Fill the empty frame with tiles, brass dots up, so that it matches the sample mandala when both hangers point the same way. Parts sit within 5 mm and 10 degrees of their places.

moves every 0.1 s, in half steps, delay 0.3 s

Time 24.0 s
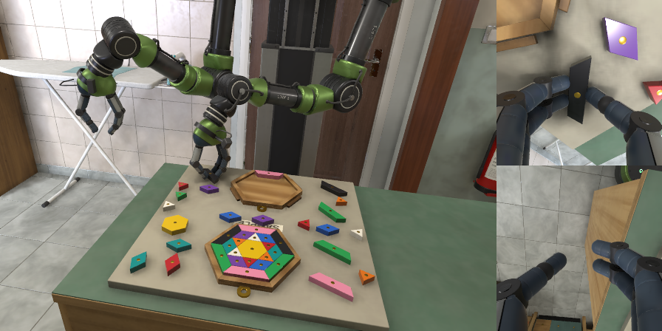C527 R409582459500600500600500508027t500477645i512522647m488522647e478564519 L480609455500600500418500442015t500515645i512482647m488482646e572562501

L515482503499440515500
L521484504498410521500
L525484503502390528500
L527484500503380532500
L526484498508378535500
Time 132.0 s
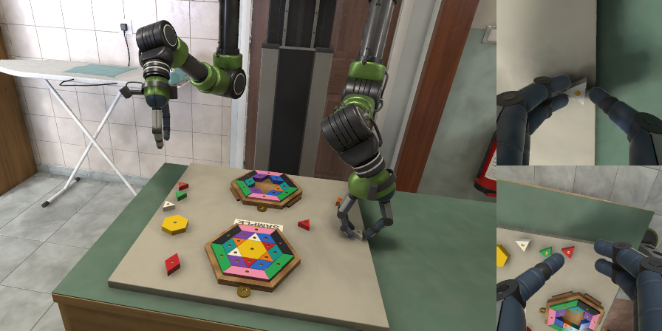C527 R450582445501600500487500599032t500475645i512524647m488524647e486565530 L567610398500600500596500471019t500519645i512483646m488482647e582560483

Lt500501500i500499500m500506500
Li500499500m500506500
Lt500501499m500507499
Lt500496498i500502499m500503498
Lt500492497i500505498m500504497
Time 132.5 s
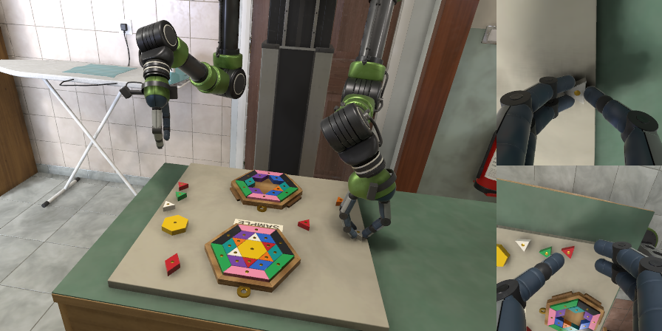C527 R450582445501600500487500599032t500475645i512524647m488524647e486565530 L567610398500600500596500471009t500514646i512487647m488488647e582560483

Lt500491497i500506498m500505497
Lt500493498i500504499
L500494502t500495499m500505498
L500486502
L500474502
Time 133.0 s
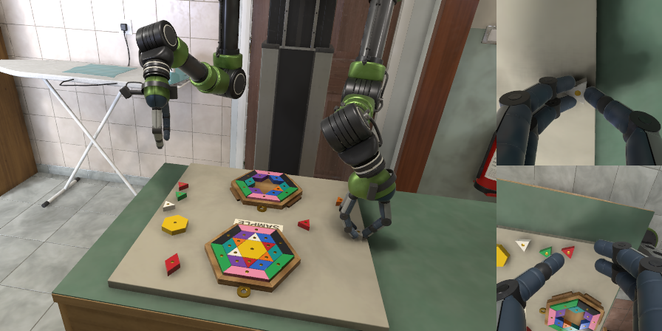C527 R450582445501600500487500599032t500475645i512524647m488524647e486565530 L567610398500600500596500471007t500513645i512487646m488490647e582560483

L500462502
L492462510502508500500
L477468525504520501500
L449478556510544500500
L415482590519572502500
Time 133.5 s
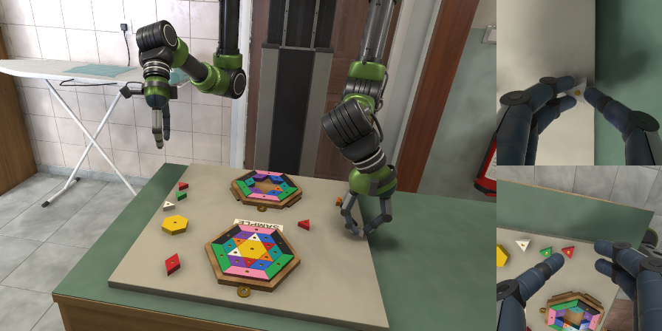C527 R450582445501600500487500599032t500475645i512524647m488524647e486565530 L567607398500600500596500471008t500514645i512487646m488490647e582560483

L390484614523594503500
L378484627526606507500
L373490632527608513500t500494498i500504499
L374496634530608516500t500493498m500506498
L375504631531606520500t500493497i500505498
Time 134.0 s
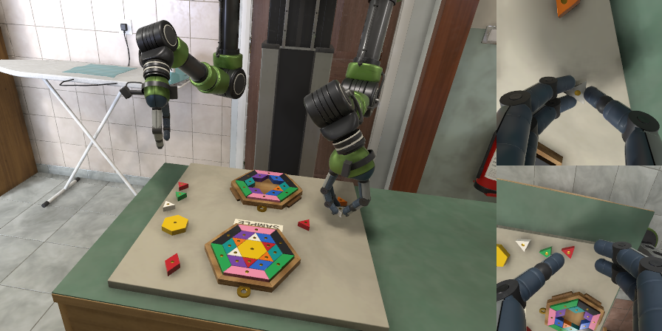C527 R450582445501600500487500599032t500475645i512524647m488524647e486565530 L556602410501600508581504441008t500514645i512487646m488490647e582561490

L380508626529602522500
L397508608525586523500m500507497
L422506582521564520500t500494498
L452504553514540515500
L477502527508520509500
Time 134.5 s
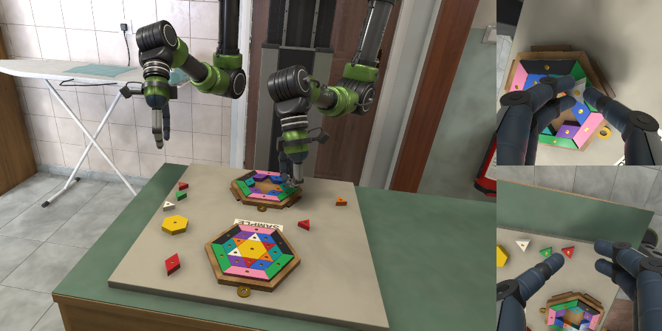C527 R450583445501600500487500599032t500475645i512524647m488524647e486565530 L528602439505596527511527404007t500513645i512487646m488490647e582563501

L492500512
Lt500496498i500503499m500505498
hold
hold
L500512500500502502500
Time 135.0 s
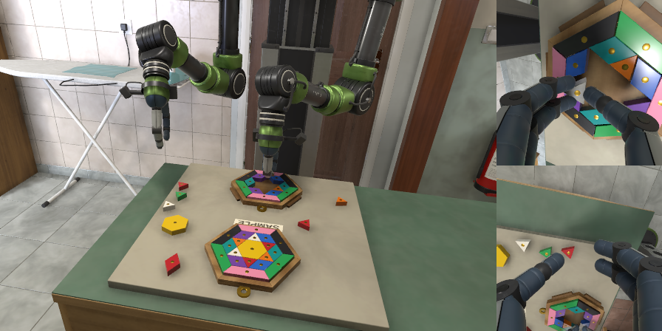C527 R450583445501600500487500599032t500475645i512524647m488524647e486565530 L519602448506594534486534407007t500513645i512487646m488490647e582563501

L500522500500504502500
L500526502
L500520502
L500512502
hold
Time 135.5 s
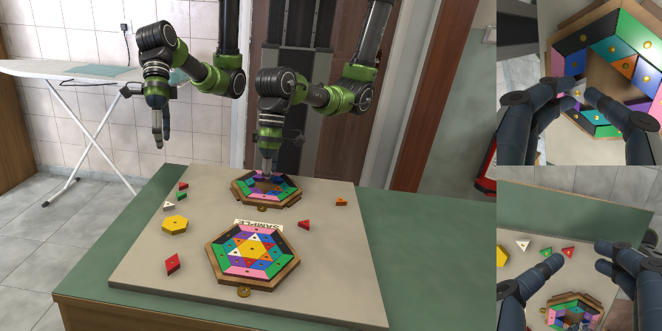C527 R450582445501600500487500599032t500475645i512524647m488524647e486565530 L519604448506594534484534407007t500513645i512487646m488490647e582563502

hold
hold
Rt500504500i500495500m500496500 L500500502t500496499m500503499
Rm500495500 Lt500499500i500501500m500501500
Rt500504500i500495500m500495500 L500502502t500501500i500499500m500499500
Ri500498499m500498499 L502502502t500502500i500498500m500498500
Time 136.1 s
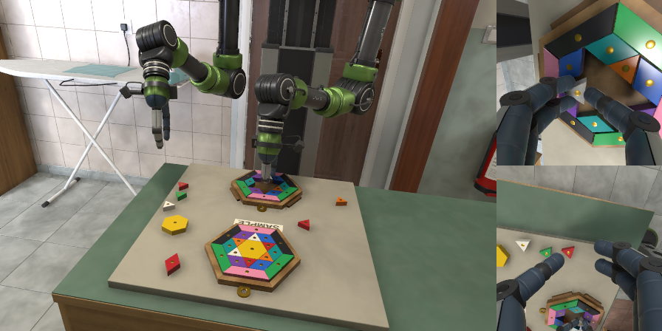C527 R450583445501600500487500599032t500475645i512524647m488524647e486565530 L519607448506594534484534407007t500513645i512487646m488490647e583564502

Rt500506499i500495499m500496499 L503500503t500503500i500496500m500497500
Rt500501500i500499500m500499500 L503498505t500504500i500495500m500495500
Rt500503499i500497500m500497500 L503498512t500504500i500495500m500492500
Rt500498501i500501501m500501501 L503498516t500502500i500498500
Ri500501500 L504500520t500501500m500497500
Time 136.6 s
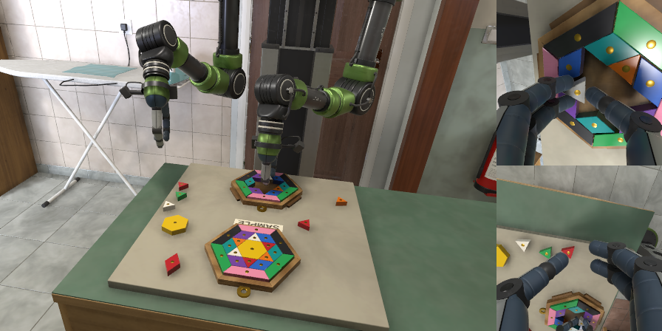C527 R450583445501600500487500599021t500480645i512518646m488519646e486565530 L519607448506594534484534407012t500516645i512485647m488488647e583564502

L504500518
L503500514
L502498510
L501492506
L502486502
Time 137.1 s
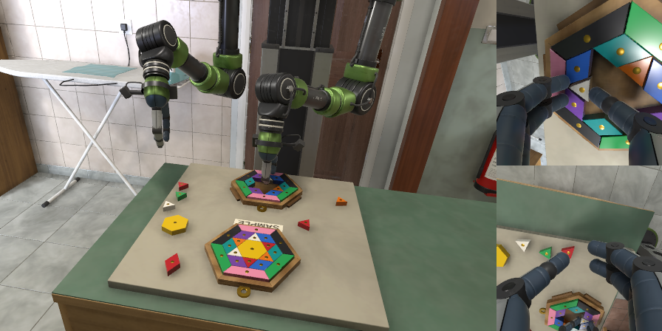C527 R450582445501600500487500599021t500480646i512518646m488518647e486565530 L519607451505594534484534407021t500519645i512481647m488482647e584564504

L502478500
L504474499
L521472493498494498500
L544474486495486495500
L584468474488474492500
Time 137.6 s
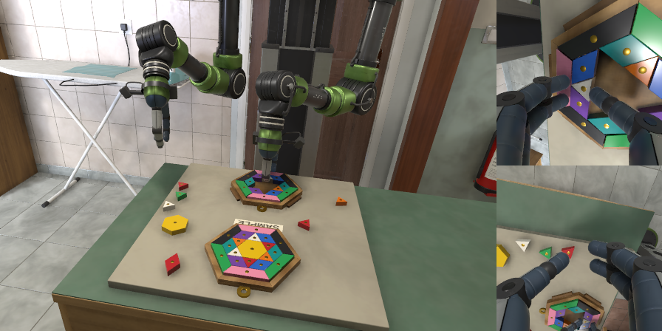C527 R450583445501600500487500599021t500480646i512518646m488518647e486565530 L520605452505594534484534407021t500520645i512481647m488482647e584564504

L617462464484462491500
L640454457481454490500
L650452455481452490500
L654452454479450490500
R502500498 L654456454479450490500
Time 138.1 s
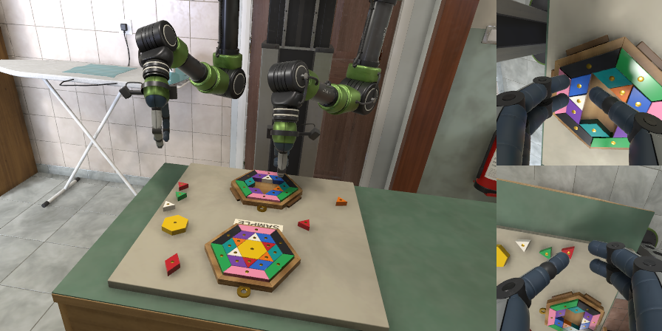C527 R450583445501600500487500599021t500480646i512518646m488518647e486565530 L530599448504595530496530405021t500520645i512481647m488482647e588564506

R506510482500492502500 L655460452479448490500
R514524460500484502500 L655464452480448492500
R526550423500470500500 L657468452480448494500
R535572390498460500500 L655470452480448494500
R541588377498454500500 L651472453481448496500
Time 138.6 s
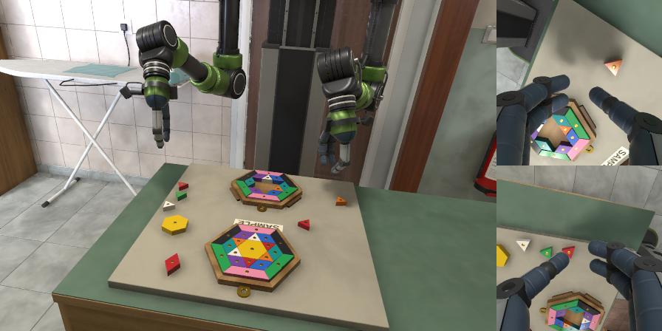C527 R451583444500600500485500599021t500480646i512518646m488518647e485565529 L564590437501599516535515407021t500520645i512481647m488482647e595565515

R540592381498456500500 L640474457483452498500
R531578407498464500500 L613480465485462499500
R523556436498476500500 L581484476489472498500
R513530466498486498500 L545490488
hold
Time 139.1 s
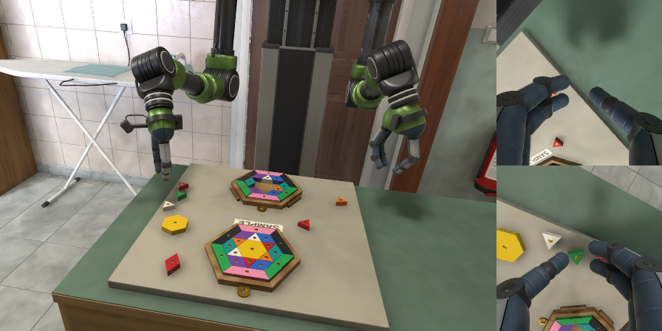C527 R457599422500600501459499591021t500480646i512518646m488518647e480564515 L594584427499600504565504424021t500520645i512481647m488482647e594565515

R502502498 L506498501
hold
hold
hold
R500514500
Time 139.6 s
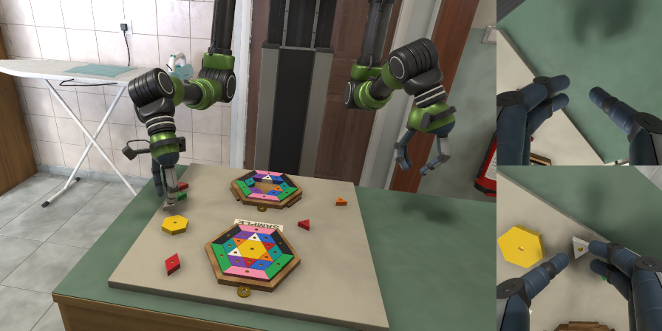C527 R460604416500600500451500587021t500480646i512518646m488518647e479563512 L602582424499600500572501431021t500520645i512481647m488482647e594565514

R500530500498500502500
R500536502
R500530502
R500518502
hold
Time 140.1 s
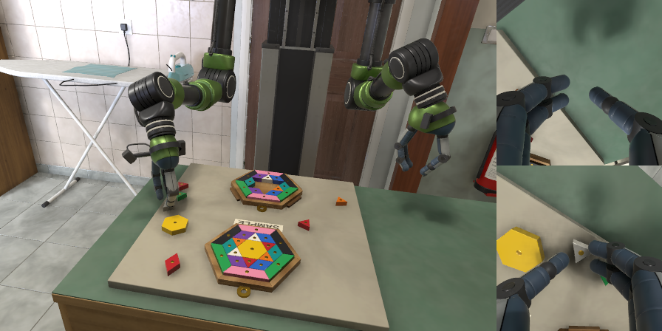C527 R460607416500600500451500587021t500480646i512518646m488518647e479563512 L602583424500600500572500431021t500520645i512481647m488482647e594565514

hold
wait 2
Rt500506500i500496500m500494500
hold
Rt500506499i500496500m500494499
Rt500506499i500495500m500494499
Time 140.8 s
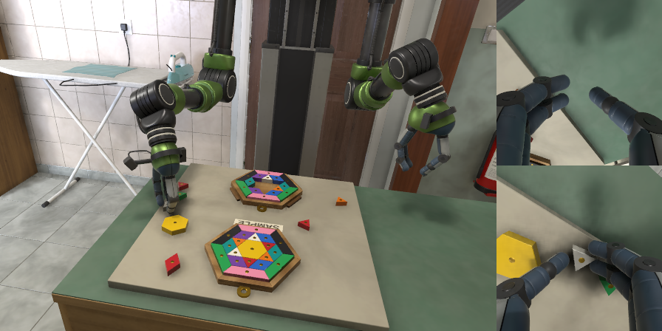C527 R459610416499600500451500587021t500480646i512518646m488518647e479563513 L602583424500600500572500431021t500520645i512481647m488482647e594565514

Rt500501500m500494500
Ri500495500m500499500
Ri500494500
Rm500501499
Ri500493499
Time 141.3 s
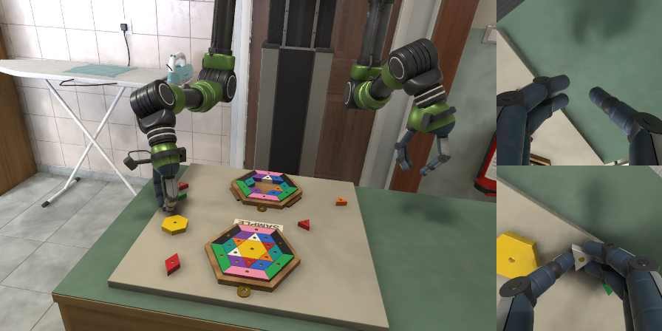C527 R459610416499600500451500587010t500486646i512513647m488512647e479563513 L602583424500600500572500431021t500520645i512481647m488482647e594565514

Rt500503499i500497499m500498500
Rt500507498i500495498m500495499
Rt500509497i500494497m500493498
R500494502t500508497m500494498
R500486502t500505498i500495498m500496499
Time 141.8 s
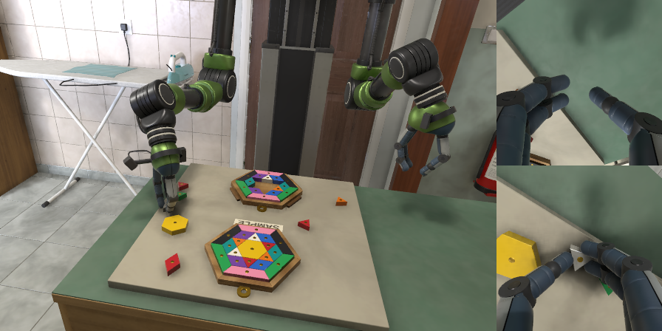C527 R459610416499600500451500587008t500485646i512510648m488512647e479563513 L602583424500600500572500431021t500520645i512481647m488482647e594565514

R500474502
R500462502m500496498
R511460506500492502500
R530468516499478504500
R562478530498456511500
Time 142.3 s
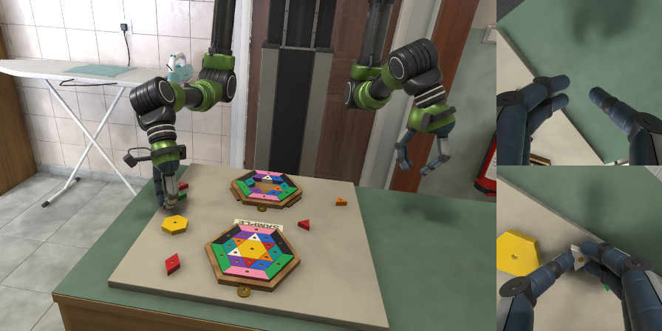C527 R460608416500600500451500587008t500486646i512510647m488511647e479563513 L602583424500600500572500431021t500520645i512481647m488482647e594565514

R597484549498428517500
R626484561499406523500
R640486568502394526500
R644490571506392529500t500506498i500495498
R646498571511392530500t500507497i500494497m500495498
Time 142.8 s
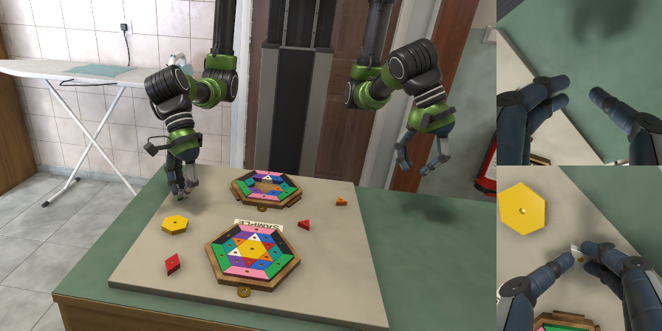C527 R470603421493600498430497571008t500486646i512510647m488511646e481564516 L602583424500600500572500431021t500520645i512481647m488482647e594565514

R644504569515394532500
R637508566517398531500
R617508559516414527500
R589506544512436520500
R557504528511460512500
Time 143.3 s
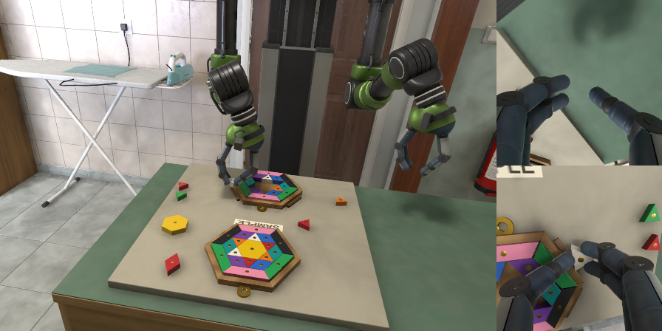C527 R502602435474596490404473497007t500487645i512510647m488511646e485565523 L602583424500600500572500431021t500520645i512481647m488482647e594565513

hold
R510500508t500505499i500495499m500496499
R501500504500498500500
Ri500495498
Rt500505498
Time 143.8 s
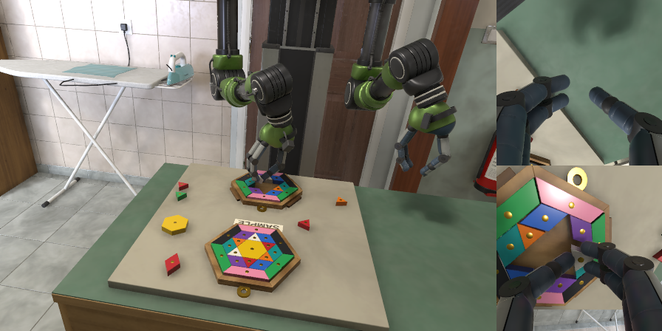C527 R513603441468594488412465467007t500487645i512510647m488511646e487564521 L602583424500600500572501431021t500520645i512481647m488482647e594565513

R500500502
R500506502502506500500
R500514502502510500500
R498518502
R498518502
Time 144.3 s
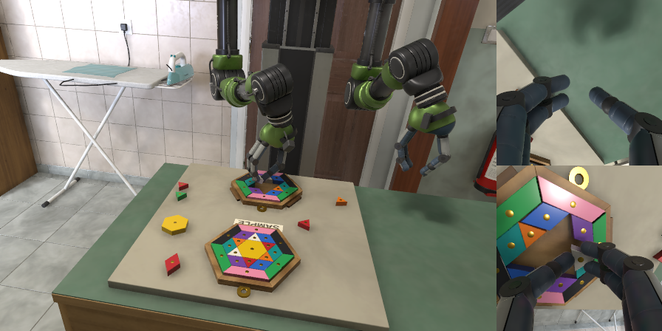C527 R514603441468594488412465467007t500486646i512510647m488511647e487564521 L602583424500600500572501431021t500520645i512481647m488482647e594565513

R498512502
hold
hold
hold
Rt500504499i500496499m500497499
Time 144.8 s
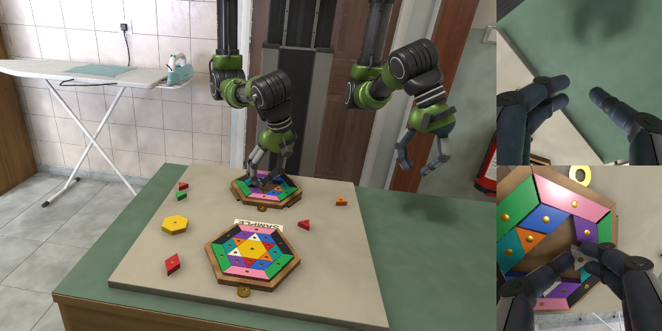C527 R514606441467594490411466470007t500486646i512510647m488511647e487564521 L602583424500600500572501431021t500520645i512481647m488482647e594565513

R500502502t500501500i500499500m500499500
Rt500499500i500501500m500501500
R498502502t500498500i500502500m500502500
R496500501t500497500i500503500m500504500
R494498499t500496500i500504500m500505500
R489498498i500508499m500506499
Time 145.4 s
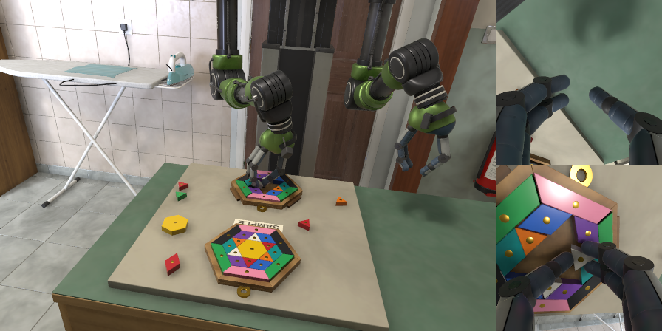C527 R514607441467594490411466470010t500485646i512511647m488513647e487564521 L602583424500600500572501431021t500520645i512481647m488482647e594565513

R487498497i500508499m500505500
R485498495i500507499m500504500
R485500495i500503500m500502500
R487500497i500499500m500499500
R492498500
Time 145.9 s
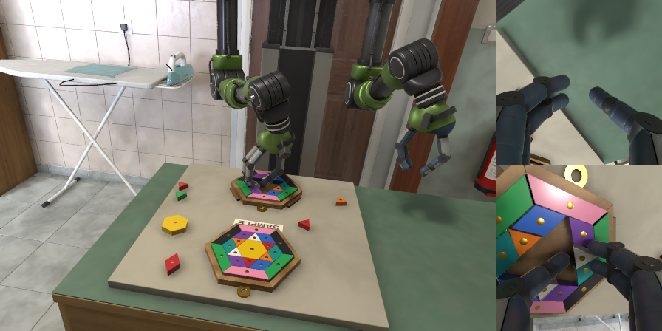C527 R512607440467594490411466470022t500481646i512520646m488520647e487564521 L602583424500600500572501431021t500520645i512481647m488482647e594565513

R496494501i500498500
R500488502t500500499
R500480502t500500499
R498476502498504498500
R480476502497514495500
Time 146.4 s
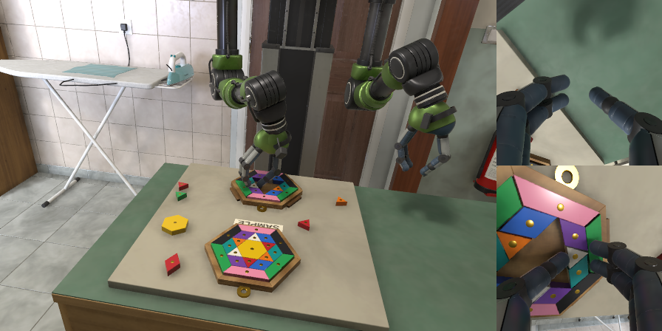C527 R510606440467594490411466470022t500480646i512519646m488519647e487564521 L602583424500600500572501431021t500520645i512481647m488482647e594565513

R453482502493530487500
R410486501489558478500
R373488501487582468500
R349494500488598464500
R340500500490604463500
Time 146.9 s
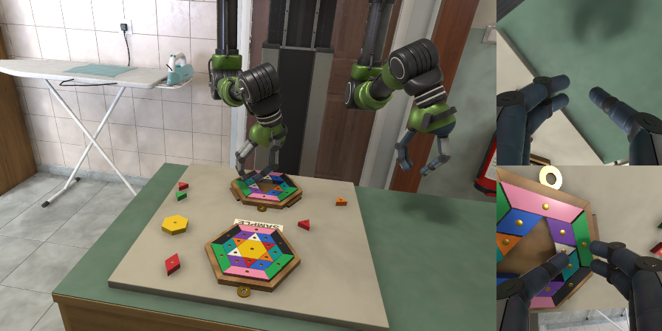C527 R504602440472595491406470484021t500481645i512519646m488519647e485565524 L602583424500600500572501431021t500520645i512481647m488482647e594565513

R344508499495604466500
R355512501498600470500
R385514500501580477500
R418512501501556485500
R455506502501530494500
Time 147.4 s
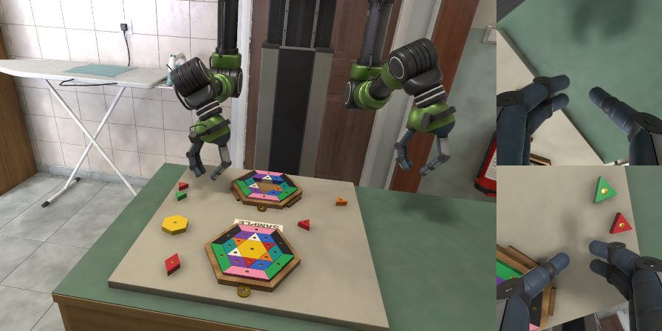C527 R474602440494600498415495552021t500481645i512519646m488519647e485565531 L602583424500600500572501431021t500520645i512481647m488482647e594565513

R478502503
hold
hold
hold
R500500502500500500500
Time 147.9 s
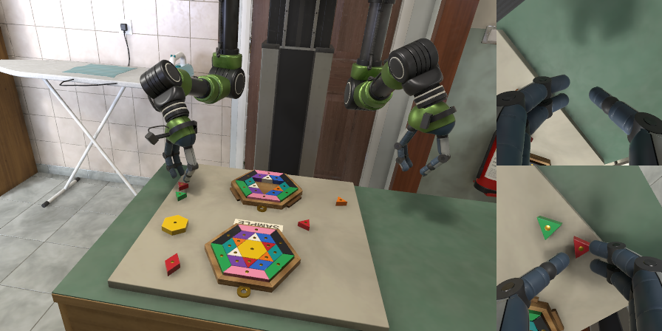C527 R463604440500600500430500572021t500481645i512519646m488519647e486565530 L602583424500600500572500431021t500520645i512481647m488482647e594565513

R502508502
R502526502500502500500
R502536502
R502536502
R500524500500500500500
hold
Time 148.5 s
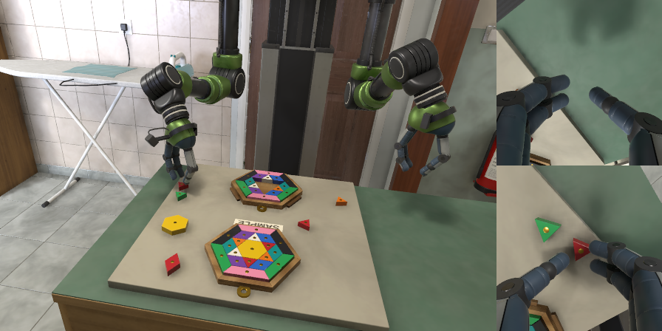C527 R464606440500600500431500572021t500481645i512519646m488519647e486565530 L602583424500600500572500431021t500520645i512481647m488482647e594565513

R500504500
hold
R500500502
hold
Rt500503500i500496500m500496500
Rt500504500m500495500
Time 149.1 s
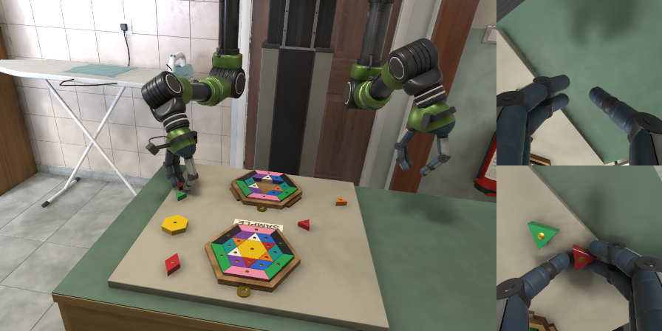C527 R464611440500600500431500572021t500481645i512519646m488519647e486565531 L602583424500600500572500431021t500520645i512481647m488482647e594565513

Rt500504500i500495500m500495500
Rt500504500i500495500m500495500
Rt500504500i500495500m500495500
Rt500502500i500495500m500495500
Rt500499500i500495500m500499500
Ri500494500
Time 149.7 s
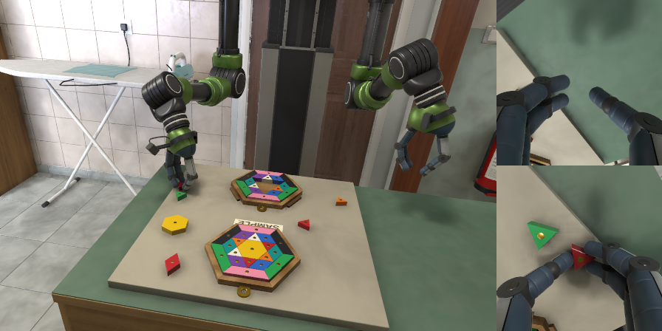C527 R464611440500600500431500572010t500486646i512512647m488512647e486565531 L602583424500600500572500431021t500520645i512481647m488482647e594565513

Ri500493499
Rt500502499i500498499m500498499
Rt500506498i500497498m500495498
Rt500508497i500494497m500494498
R500498502t500506498i500494497m500495498
R500490502t500504499i500495498m500496499
R500480502
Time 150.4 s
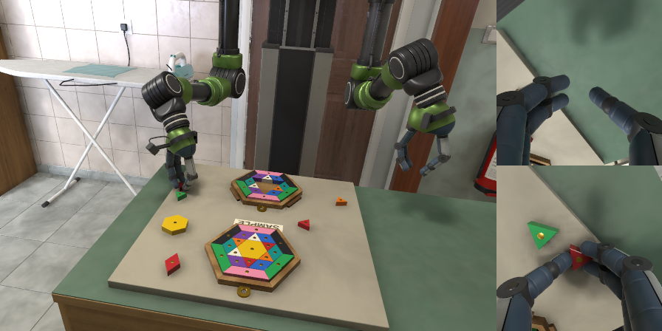C527 R464611440500600500431500572008t500485645i512510647m488510647e486565531 L602583424500600500572501431021t500520645i512481647m488482647e594565513

R500466502
R504458501
R525464501496498501500
R553472501490496502500
R602478500480494504500
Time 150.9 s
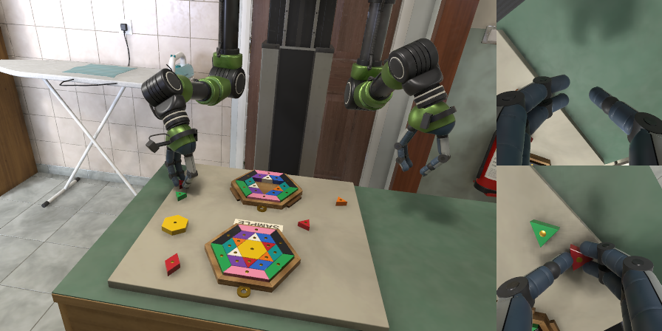C527 R464607440500600500431500572008t500485645i512509647m488510647e486565530 L602583424500600500572500431021t500520645i512481647m488482647e594565513

R643478500470492504500
R672484500464488506500
R682490499462488506500t500506498m500496498
R680498498464488506500t500507498i500495498
R667504498466488505500m500495498
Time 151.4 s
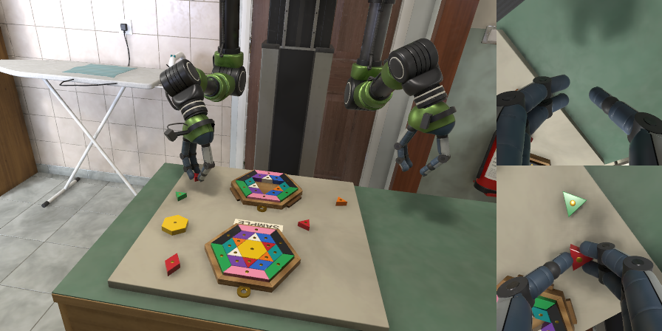C527 R480602439497599489428506569008t500485645i512509647m488510647e487564542 L602583424500600500572500431021t500520645i512481647m488482647e594565513

R633506500472490504500i500494498
R597506502480492502500
R553502501488496501500
Rt500505498i500495498m500496498
R509500502t500504498i500496498
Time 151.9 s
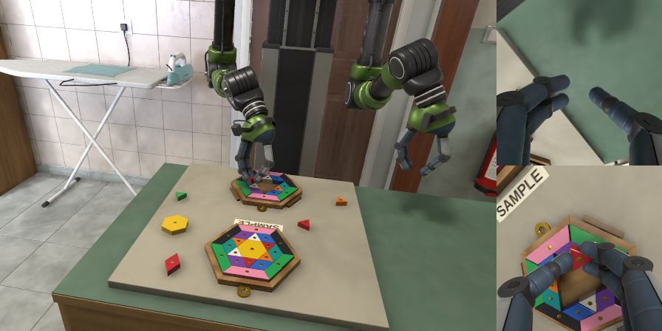C527 R511602438494595469423515562007t500485645i512509647m488510647e479562549 L602583424500600500572500431021t500520645i512481647m488482647e594565513

hold
Rm500496499
Rm500497499
R498506502498500498500
R497518503
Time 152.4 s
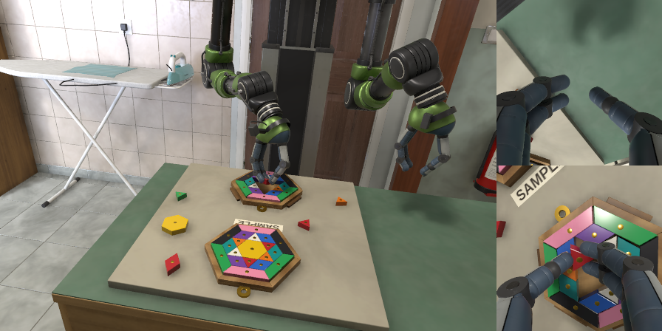C527 R518602437494593464422518559008t500485645i512509647m488510646e476562548 L602583424500600500572501431021t500520645i512481647m488482647e594565513

R495524505
R497524505
R499516504
hold
hold
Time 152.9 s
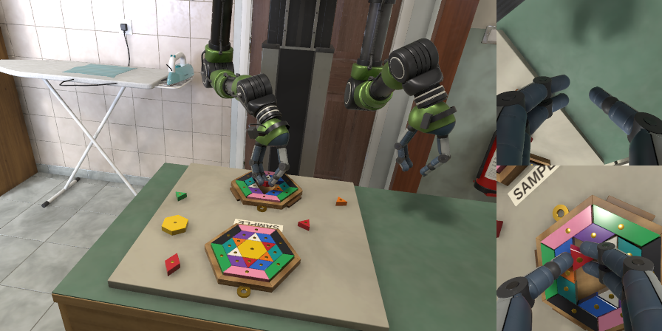C527 R518605437495593463422519559008t500485645i512509647m488510646e476562549 L602583424500600500572501431021t500520645i512481647m488482647e594565513

hold
R498500502t500503499i500497499m500497499
R498502502t500501500i500499500m500499500
Rt500499500i500501500m500501500
R500502500t500498500i500502500m500502500
R503500497t500497500i500503500m500504500
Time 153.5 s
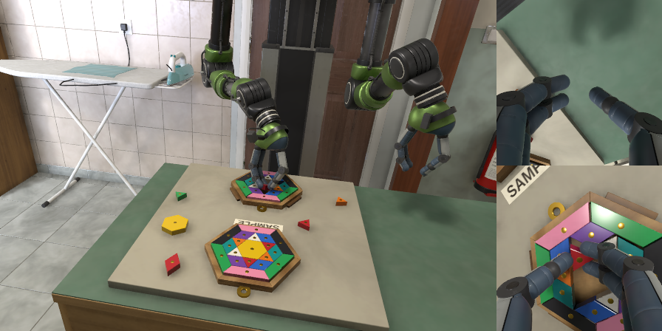C527 R518607438495593463422519559008t500485645i512510647m488510647e476562549 L602583424500600500572501431021t500520645i512481647m488482647e594565513

R507496494t500496500i500505500m500505500
R510496492i500509500m500507500
R510496488t500499500i500509500m500507500
R507498486i500507500m500506500
R503498487i500505500m500502500
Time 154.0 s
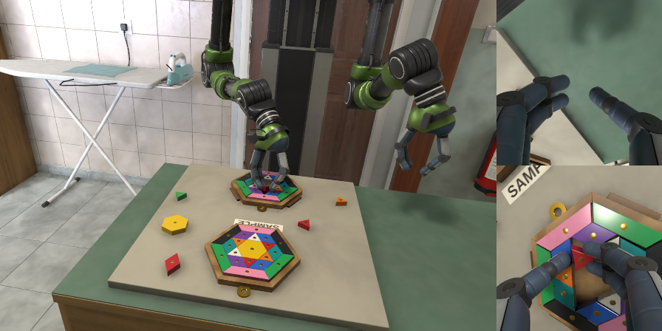C527 R518607437494593463422519559016t500481645i512514647m488515647e476562549 L602583424500600500572501431021t500520645i512481647m488482647e594565513

R500500492m500499500
R499500496
R500496500
R498490502i500501501m500499500
R498480502
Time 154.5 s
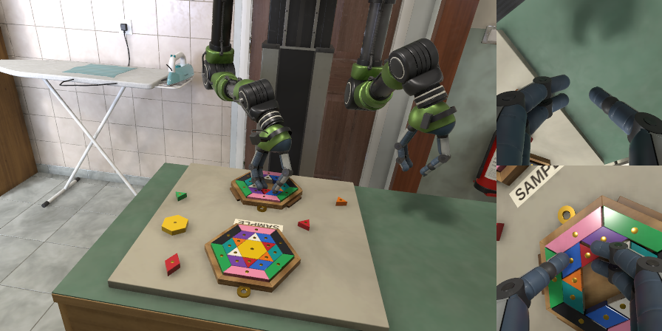C527 R519606434494593463422519559023t500480645i512520646m488520647e477563546 L602583424500600500572501431021t500520645i512481647m488482647e594565513

R502476500500498500500i500498500
R513478483507490503500i500497500
R528482459515478505500
R554488421530458508500
R576492387543442509500
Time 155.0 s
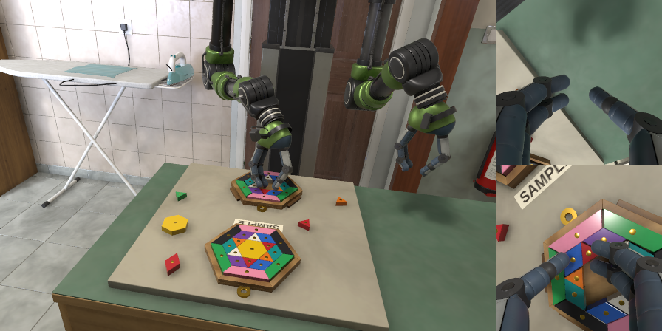C527 R520603434495593463421519558022t500480645i512520647m488519647e478563545 L602583424500600500572501431021t500520645i512481647m488482647e594565513

R586498369549432508500
R583504372548432504500
R565504402537446500500
R543502435524462499500
R522500471512480497500
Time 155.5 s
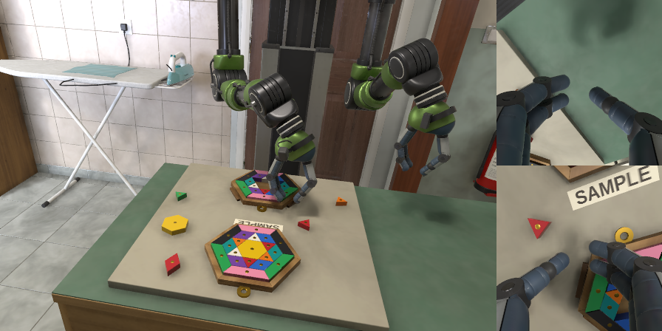C527 R532603416498599485405503532021t500480645i512519647m488519647e488564516 L602583424500600500572500431021t500520645i512481647m488482647e594565513

hold
R502500500
hold
hold
hold
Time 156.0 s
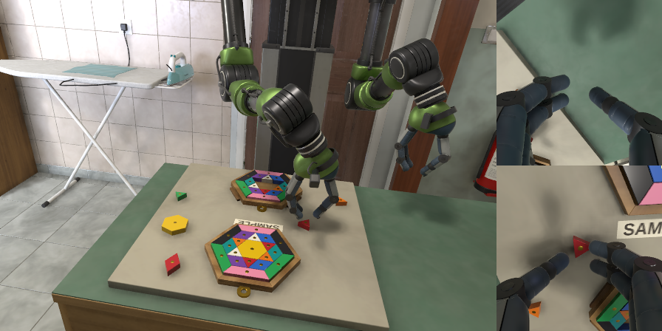C527 R539604405500600499401500511021t500480645i512519647m488519647e496556490 L602583424500600500572500431021t500520645i512481647m488482647e594565514

hold
R498516502502500500500
R498532500
R498538500502498502500
R498532500
